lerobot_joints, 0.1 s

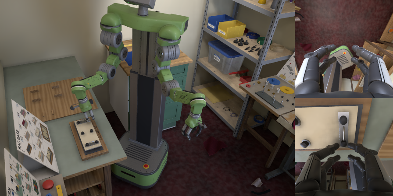R joints 1 -31 83 53 126 149 -110, 421 -179 893, -14 11 -98, -64 -77 0, 20, tips 19 -18 146, 18 18 147, -18 18 146, -18 -18 147. L joints 48 -27 80 64 111 159 -150, 326 472 945, 0 0 -100, 85 -52 0, 40, tips 18 28 147, 18 -28 146, -18 -28 146, -18 28 146. Torso joints 727. Base. Camera 1453 651 2031, -74 -31 -60, -41 91 4
{"right_j1.pos": 1.5, "right_j2.pos": -30.6, "right_j3.pos": 83.0, "right_j4.pos": 53.0, "right_j5.pos": 125.6, "right_j6.pos": 149.1, "right_j7.pos": -110.4, "right_grip.pos": 16, "right_thumb_x.pos": 18.5, "right_thumb_y.pos": -18.1, "right_thumb_z.pos": 146.5, "right_index_x.pos": 18.4, "right_index_y.pos": 17.6, "right_index_z.pos": 146.7, "right_middle_x.pos": -18.4, "right_middle_y.pos": 17.9, "right_middle_z.pos": 146.5, "right_ring_x.pos": -18.4, "right_ring_y.pos": -17.7, "right_ring_z.pos": 146.6, "left_j1.pos": 48.4, "left_j2.pos": -27.4, "left_j3.pos": 79.9, "left_j4.pos": 64.5, "left_j5.pos": 110.5, "left_j6.pos": 159.1, "left_j7.pos": -149.6, "left_grip.pos": 31, "left_thumb_x.pos": 18.4, "left_thumb_y.pos": 27.6, "left_thumb_z.pos": 146.9, "left_index_x.pos": 18.4, "left_index_y.pos": -27.9, "left_index_z.pos": 146.1, "left_middle_x.pos": -18.4, "left_middle_y.pos": -27.9, "left_middle_z.pos": 146.1, "left_ring_x.pos": -18.4, "left_ring_y.pos": 27.9, "left_ring_z.pos": 146.1, "t1.pos": 727.4, "forward.pos": 0.0, "left.pos": 0.0, "turn_left.pos": 0.0}

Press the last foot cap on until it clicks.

{"right_j1.pos": 1.5, "right_j2.pos": -30.6, "right_j3.pos": 83.0, "right_j4.pos": 53.0, "right_j5.pos": 125.7, "right_j6.pos": 149.1, "right_j7.pos": -110.4, "right_grip.pos": 19, "right_thumb_x.pos": 18.5, "right_thumb_y.pos": -20.1, "right_thumb_z.pos": 146.5, "right_index_x.pos": 18.4, "right_index_y.pos": 20.1, "right_index_z.pos": 147.1, "right_middle_x.pos": -18.4, "right_middle_y.pos": 19.4, "right_middle_z.pos": 146.5, "right_ring_x.pos": -18.4, "right_ring_y.pos": -19.2, "right_ring_z.pos": 146.9, "left_j1.pos": 48.4, "left_j2.pos": -27.4, "left_j3.pos": 79.9, "left_j4.pos": 64.5, "left_j5.pos": 110.5, "left_j6.pos": 159.1, "left_j7.pos": -149.6, "left_grip.pos": 32, "left_thumb_x.pos": 18.4, "left_thumb_y.pos": 27.6, "left_thumb_z.pos": 147.0, "left_index_x.pos": 18.4, "left_index_y.pos": -28.2, "left_index_z.pos": 146.2, "left_middle_x.pos": -18.4, "left_middle_y.pos": -28.2, "left_middle_z.pos": 146.2, "left_ring_x.pos": -18.4, "left_ring_y.pos": 28.3, "left_ring_z.pos": 146.2, "t1.pos": 727.4, "forward.pos": 0.0, "left.pos": -0.1, "turn_left.pos": 0.0}
